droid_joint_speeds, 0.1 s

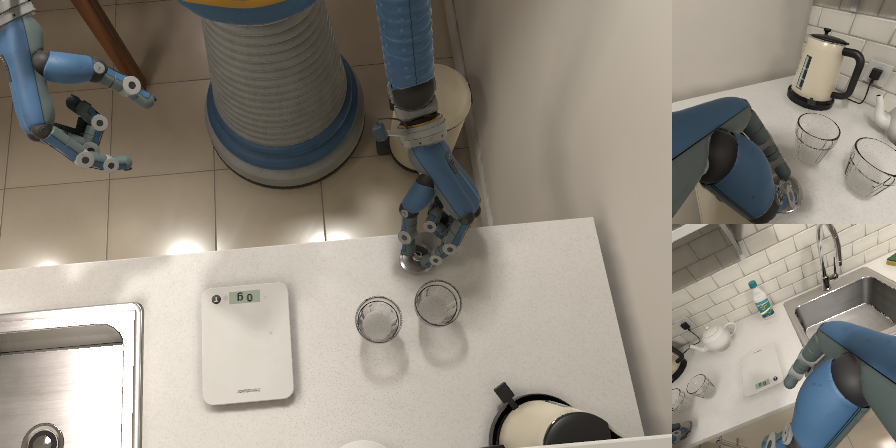R joints 152 45 25 128 65 22 -39, 637 -172 290, 15 73 -66, 87 -41 -26, 52, tips 27 21 198, 26 128 200, 11 70 120, -18 65 107. L joints 120 -6 -7 106 12 38 63, 817 306 38, 55 -38 -75, -56 -83 0, 2, tips 26 -55 197, 29 -96 199, 11 -70 104, -18 -67 93. Torso joints 341. Camera 1098 146 1126, -31 0 -95, 9 100 -2

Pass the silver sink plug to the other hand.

[-0.36, 0.14, 0.28, -0.02, -0.51, 0.17, 0.32, 0.66, 0.000, 0.000, 0.000, 0.000, 0.000, 0.000, 0.000, 0.000, 0.000, 0.000, 0.000, 0.000, 0.21, -0.01, 0.01, 0.12, 0.00, -0.09, -0.03, 1.00, 0.000, 0.000, 0.000, 0.000, 0.000, 0.000, 0.000, -0.010, -0.008, 0.000, -0.015, -0.014, 0.000]
